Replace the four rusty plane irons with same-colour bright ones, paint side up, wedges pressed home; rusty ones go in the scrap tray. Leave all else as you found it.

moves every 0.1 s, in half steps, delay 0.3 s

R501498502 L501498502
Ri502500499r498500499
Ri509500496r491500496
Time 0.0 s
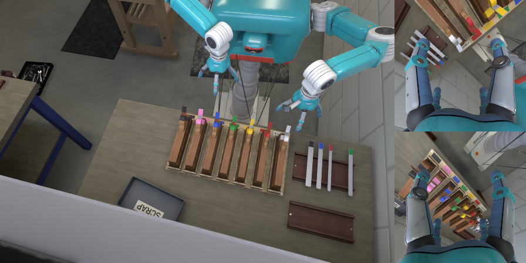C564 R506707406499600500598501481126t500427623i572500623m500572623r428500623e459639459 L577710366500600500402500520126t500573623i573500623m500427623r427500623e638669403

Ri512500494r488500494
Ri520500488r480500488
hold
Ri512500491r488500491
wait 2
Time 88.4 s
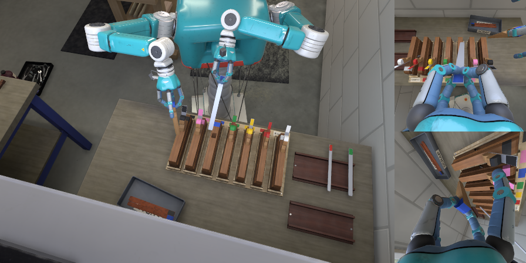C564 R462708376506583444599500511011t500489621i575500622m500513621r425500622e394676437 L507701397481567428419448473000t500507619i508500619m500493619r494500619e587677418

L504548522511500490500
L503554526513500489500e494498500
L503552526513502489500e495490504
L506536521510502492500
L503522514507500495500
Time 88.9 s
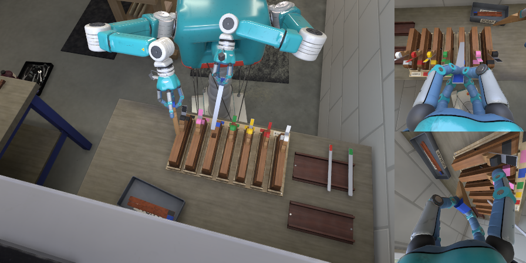C564 R462708376506583444599500511011t500489621i575500622m500513621r425500622e394676437 L508709401485573433416455469000t500507619i508500619m500493619r494500619e586679417

L501514502
L499508496
L499504496
L499502498
hold
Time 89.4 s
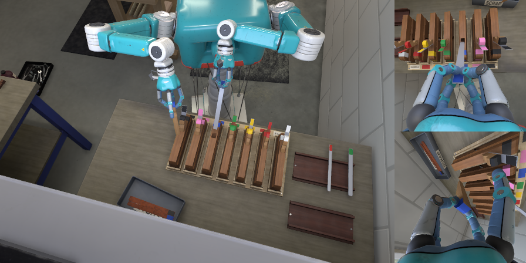C564 R462708376506583444599500511011t500489621i575500622m500513621r425500622e394676437 L509718403489578439414462467000t500507619i508500619m500493619r494500619e585679417

L498498501
hold
hold
L498496501499500498500
L495498498501500497500
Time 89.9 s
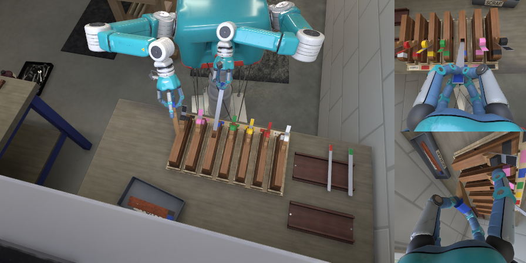C564 R462708376506583444599500511011t500489621i575500622m500513621r425500622e394676437 L509719403489578439414462467000t500507619i508500619m500493619r494500619e585680417

L493502494
L495508493
L497512491
L496516489
L495524481
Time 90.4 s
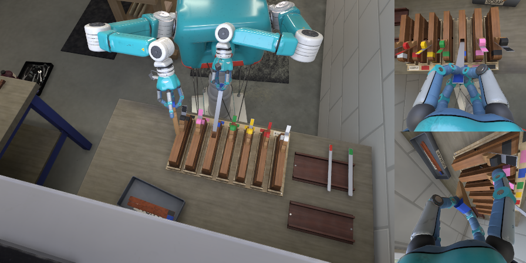C564 R462708376506583444599500511011t500489621i575500622m500513621r425500622e394676437 L508720401490579439413463466000t500507619i508500619m500493619r494500619e583680416

L494534472
L492542467
L489548466
L489550466
L491546465
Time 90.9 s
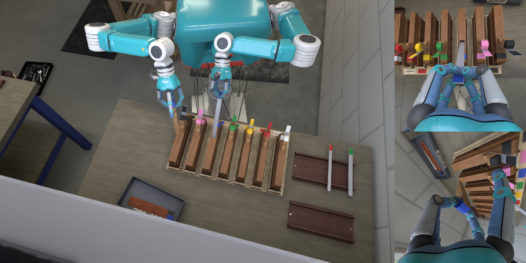C564 R462708376506583444599500511011t500489621i575500622m500513621r425500622e394676437 L506727396490579439413463466000t500507619i508500619m500493619r494500619e583684415

L493536470
L494526479
L495518487
L497510492
L499504498
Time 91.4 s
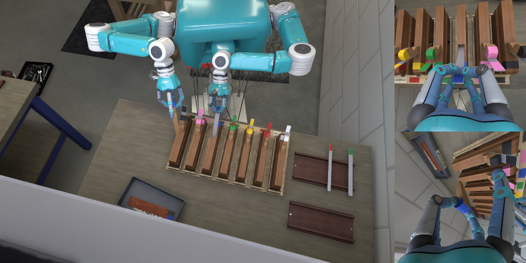C564 R462708376506583444599500511011t500489621i575500622m500513621r425500622e394676437 L504740387490579439413463466000t500507619i508500619m500493619r494500619e582693412

L500500500
hold
hold
L501498502t500482486i472500476m500527476r527500476
Lt500493496i489500493m500511493r511500493
Lt500501500i501500500m500499500r499500500
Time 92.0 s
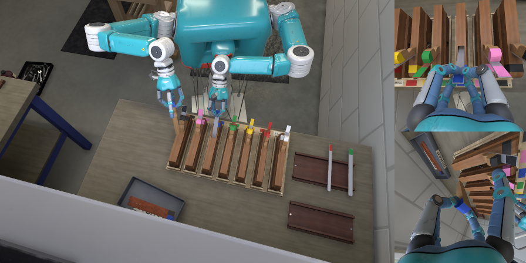C564 R462708376506583444599500511011t500489621i575500622m500513621r425500622e394676437 L503742385490579439413463466000t500507619i508500619m500493619r494500619e581695412

L501494504t500502500i502500500m500498500r498500500
L502486512t500503500i504500500m500497500r497500500
R501498504 L503474520t500503500i504500500m500496500r497500500
R511500507500502500500 L508458527501500502500t500510502i510500502m500489502r488500502
R525506510500506500500 L511446524502502506500t500514503i511500503m500488503r488500503
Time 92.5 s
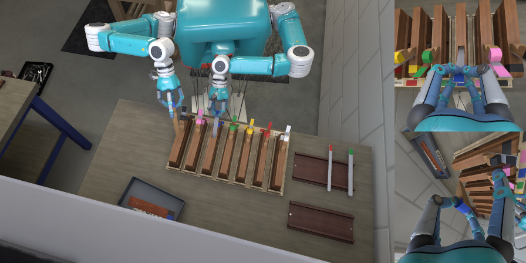C564 R462708376506583444599500511011t500489621i575500622m500513621r425500622e394676437 L503742385490579439413463466006t500510620i510500620m500491620r491500620e581695412

R550516516498512501500 L514444486509508514500t500510503
R572524522498518501500 L516450445515512522500i506500502r494500502
R588530525499520503500 L519468414515514529500
R595532527499522503500 L520486399514514527500
R598534530498522501500e609484454 L520496392514514527500m500499501
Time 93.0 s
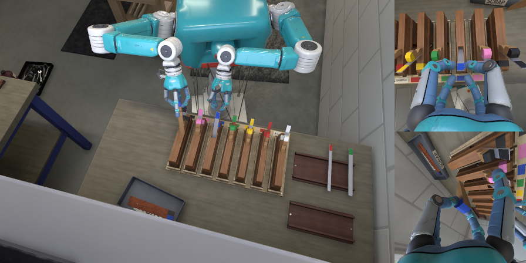C564 R469711378503582443600500504011t500489621i575500622m500513621r425500622e398675433 L506730386482580443415458468030t500523623i521500622m500479622r480500622e586691413

R597534531498522501500 L521502394514514527500r499500500
R589530529498522501500 L520510399514514527500
R579526524499520498500 L520518403515514529500
R556520518499514498500 L517528408516516531500
R535512513500508500500 L516536415513516529500
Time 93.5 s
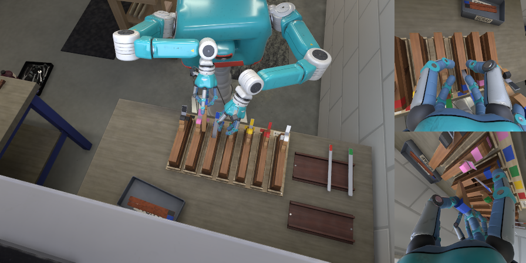C564 R495720385490582443599501484011t500489621i575500622m500513621r425500622e425672420 L510729358455580460424442471033t500523623i523500623m500477623r477500623e597701412

R515504505 L512536434511512524500
R504502500 L509532450509510520500
R499502498 L509526460508508516500
R497504497 L506518470504506511500
R497502497 L505512483502502506500
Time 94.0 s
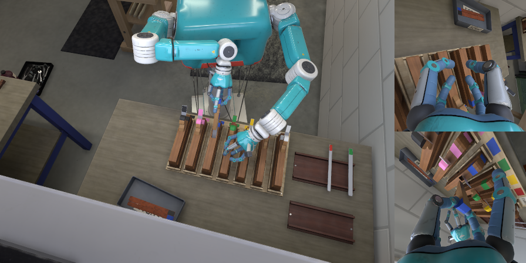C564 R506725388485582444597500475011t500489621i575500622m500513621r425500622e442673417 L513737337432570478436429471033t500523623i523500623m500477623r477500623e588713410

L502504495501500502500
R501498502
L503498501500500500500
hold
hold
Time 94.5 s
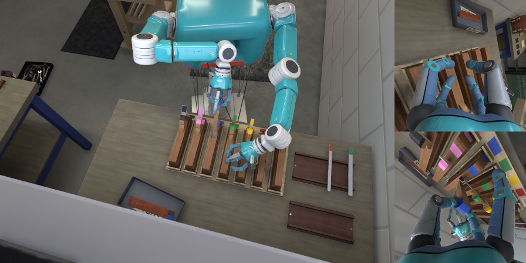C564 R506726387486582444597500475011t500489621i575500622m500513621r425500622e441674416 L514741332426565483441425470033t500523623i523500623m500477623r477500623e571710411

R501502502498500501500
R501508502
R501514502
R502516499
R500518496
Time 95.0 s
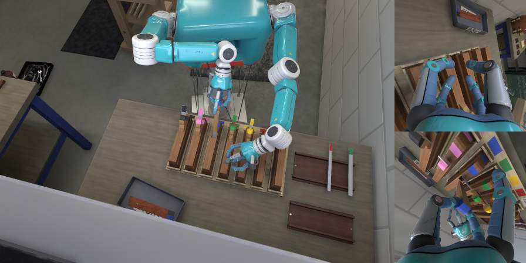C564 R506727387485581444597500475011t500489621i575500622m500513621r425500622e441674416 L514741331426565483441425470033t500523623i523500623m500477623r477500623e570710411

R498518490
R495520487
R494522485
R494528479497500499500e498514494
R492536471
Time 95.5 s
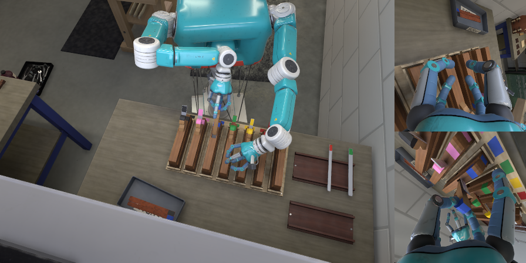C564 R506732385485581444597500475011t500489621i575500622m500513621r425500622e442677415 L514741331426565483441425470033t500523623i523500623m500477623r477500623e570710411

R490544467
R491546465
R493538470
R494528479
R494520485
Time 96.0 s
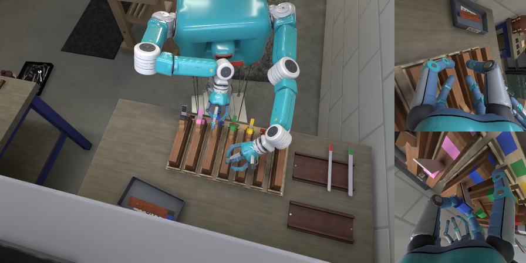C564 R503742378486581443597500475011t500489621i575500622m500513621r425500622e441682413 L514741331426565483441425470033t500523623i523500623m500477623r477500623e570710411

R495516487
R495516487
R495518487
R496516489t500527478m500462462
Rt500529476m500463465
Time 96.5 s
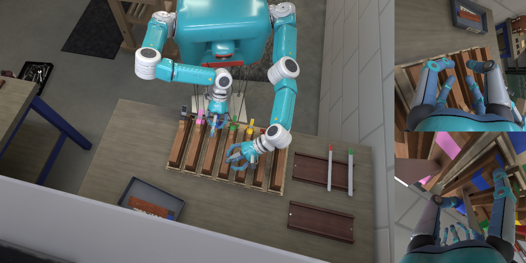C564 R502748373486581443597499475011t500489621i577500621m500513620r425500622e440688411 L514741332426565483441425470033t500523623i523500623m500477623r477500623e570710411

hold
hold
R496508495
R497502499
R500496504
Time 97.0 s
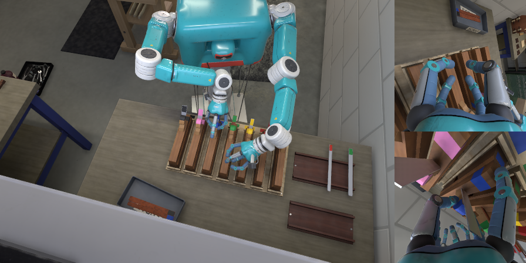C564 R503749373486581443597499476011t500488621i578500621m500512619r425500622e440688411 L514741332426565483441425470033t500523623i523500623m500477623r477500623e570710411

R499492509
R501492508
R500492506
hold
hold
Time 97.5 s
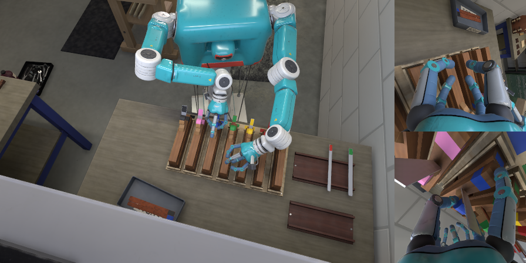C564 R502749373486581443597500475011t500488621i578500621m500512620r425500622e440687411 L514742331426565483441425470033t500523623i523500623m500477623r477500623e570710411

R500494500t500523483i498500501m500469475 L493500505
R500496500t500509495i499500500m500488493 L486504507
Rt500499500i499500500m500501500 L474508512
Rt500498500i500500501m500502500 L467512514501500502500
Rt500498499i500500501m500503500 L470510511
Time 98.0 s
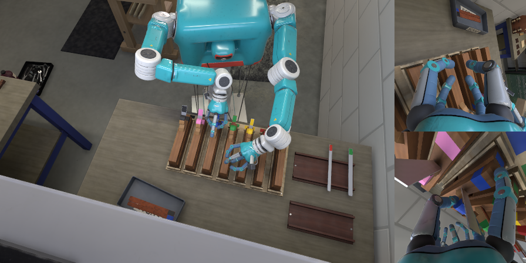C564 R502748373486581443597500475012t500487621i578500621m500512620r425500622e440687411 L513742332426565483441425470033t500523623i523500623m500477623r477500623e571711411

R499496503t500498499i499500500m500503500 L477506508
R501488508t500498500i500500499
R505476513502500499500i501500499
R507458519t500497501i507500496m500502501r493500496
R511448524504502499500t500496501i511500494m500504502r488500494e507464512
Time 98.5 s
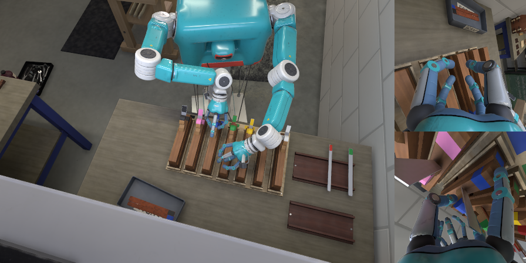C564 R502748373486581443597500475019t500484621i578500621m500516620r425500622e440687411 L507745334425564483442424470033t500523623i523500623m500477623r477500623e571714411

R532452518t500496501i511500493m500505502r486500492e529472509
R553464506t500497501i510500493m500504502r488500492e553486504
R570480493503500501500i505500496m500503501
R575490485r495500496
R559498487t500499500i504500497r496500497
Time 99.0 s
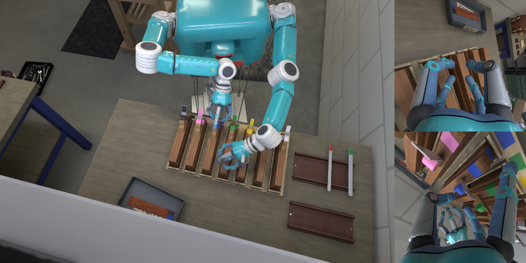C564 R508737378486582445597499475028t500479623i589500615m500520622r412500616e442681413 L507744334425564483442424470033t500523623i523500623m500477623r477500623e571714411

R535498491
R516496496i503500497r497500497
Ri503500497r497500497
Ri503500497r497500497
hold
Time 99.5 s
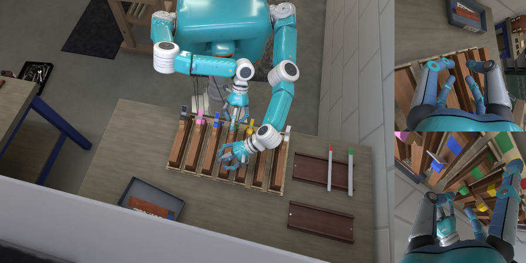C564 R522736374485583446597500474031t500477623i593500612m500522623r408500612e458682413 L507745334425564483442424470033t500523623i523500623m500477623r477500623e571714411

Ri503500497r496500497
hold
R498502501 L499500503500498500500
R495510498r497500497 L497506503501496502500
R493520494r497500497 L496514501501492504500
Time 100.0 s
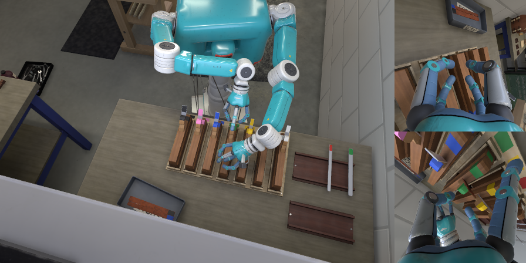C564 R522736374486583446597500475032t500477623i592500613m500522623r407500612e459683413 L507745334425564483442424470033t500523623i523500623m500477623r477500623e571714411

R492528490 L494518500502488506500
R493532488499498498500r498500498 L492524503503488508500
R495530487 L495526504503490508500
R496528489500500500500 L497524503500494504500
R497522491r498500498 L498520501
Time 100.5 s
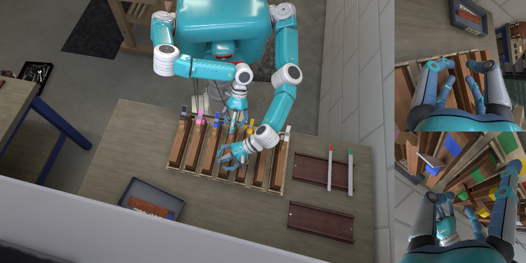C564 R521742372486583445597499475032t500477623i591500613m500522623r406500611e457686412 L505749334424562479447423464033t500523623i523500623m500477623r477500623e577720411

R498512494 L499524503500498500500
R499504496 L498526501m500494501
Rr498500498 L497522499m500489503
L497520499m500485505
Rr498500498 Lm500481506
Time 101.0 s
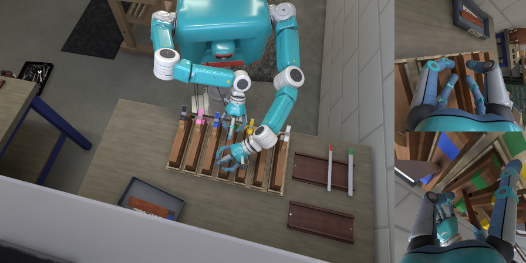C564 R520748370486583445597500475032t500477623i591500613m500522623r408500612e457690411 L505753334424560476450422462022t500523623i523500623m500488619r477500623e579724411

Rr498500498 Lm500478507
Lm500476507
Lm500473507
Rr496500497 Lm500471507
R498498494 Lm500469507
Lm500468506
R499500496r497500497 Lm500467506
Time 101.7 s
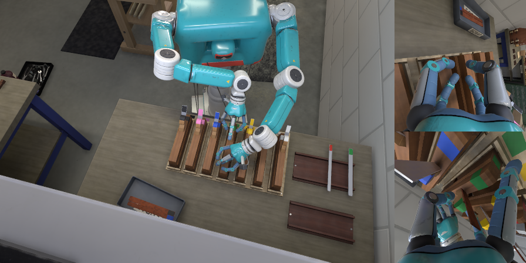C564 R520748370486583445597499475032t500477623i591500613m500522623r410500614e457690411 L505753334424560476450422462022t500523623i523500623m500488620r477500623e579724411

Rr497500497 Lm500466505
Rr497500497 L498522501m500464505
Rt500504500i505500496m500496500 Lm500463504
Rt500511500m500489500 L498520501m500463504
Rt500511500m500489500 L500520500m500462503
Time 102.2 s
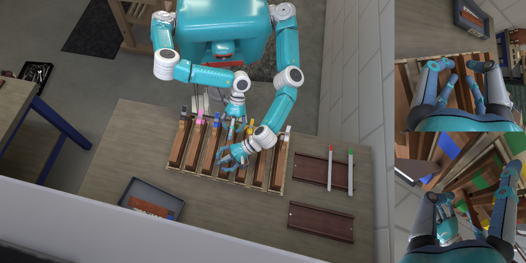C564 R520748369486583445597499475032t500477623i591500613m500522623r407500612e457690411 L505753334424560476450422462026t500523623i523500623m500484622r477500623e579724411

Rt500506499m500494498r497500497 L501520502m500462503
Rt500513492i499500500m500479488r499500499 Lm500463502
Rt500523483i497500503m500466472r501500501 Lm500463502
Rt500529474i495500504m500459458r503500503
Rt500528476i495500504m500460459r505500503 Lm500463501
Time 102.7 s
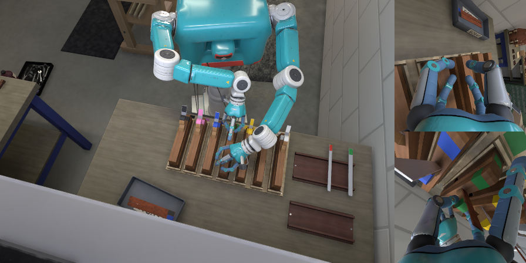C564 R520748369486583445597499475012t500488622i595500609m500514623r407500612e457690411 L505752334424560476450422463030t500523623i523500623m500479623r477500623e578723411

Ri495500504r505500504 Lm500463501
Ri495500504r505500504
Ri494500504r506500504 Lm500463501
R500490506i494500504r503500502
R502484512 Lm500463500
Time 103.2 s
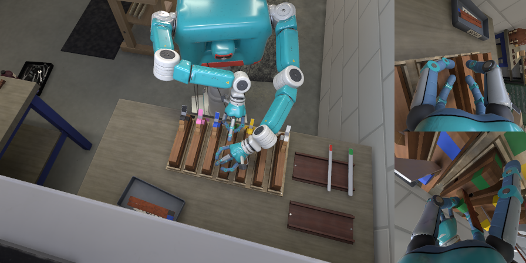C564 R520748369486583445597499475009t500490621i589500614m500512622r412500615e457690411 L504752334424560476450422463031t500523623i523500623m500478624r477500623e578723411

R504478516i496500502r502500501
R504480516 Lm500463500
R504480516i497500502e505480507
R504478518i496500502r502500501 Lm500462501
R507466525
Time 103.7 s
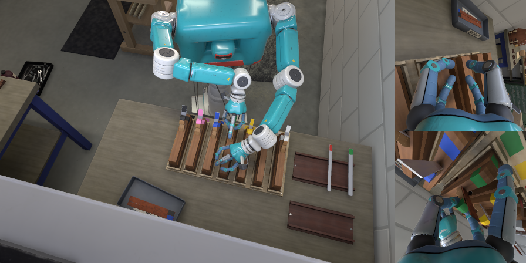C564 R520744372487583445597499475009t500490621i581500619m500512622r418500619e457688411 L504752334424560476450421463032t500523623i523500623m500478623r477500623e578723411

R511456534i499500501r502500501 L503524503
R511444543i499500500r502500501 L503510503
R511438543 L504494505
R508420529t500527477i501500499r502500501 L505476509499500496500
R499406515i499500500 L508460516497498492500m500473499
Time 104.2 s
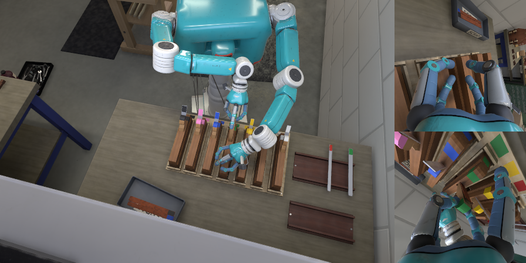C564 R522736378487583445597499475009t500490621i579500621m500512622r420500620e458682413 L504752334424560476450421463033t500523623i523500623m500477624r477500623e578723411

R476408511i498500501 L511446530493494486500m500483499
R449422512 L514438544488490479500m500501500
R425448517e425470511 L515436558484488474500m500525500
R408474521e408478510 L517438568485488471500m500530499
R399488522e400488511 L522446582485488471500m500525498
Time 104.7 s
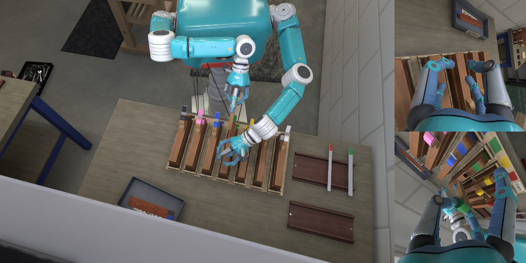C564 R520715384486583445597499475009t500490620i577500621m500512622r422500621e456672418 L506742338430565471445425464065t500523623i523500623m500445625r477500623e586719411

R399490522e399496516 L526458588485488471500
R401490521 L529472596485488471500
R399490522 L528480600488488473500m500503499
R408490521 L529490602488490474500
R420492519 L530498600488490474500
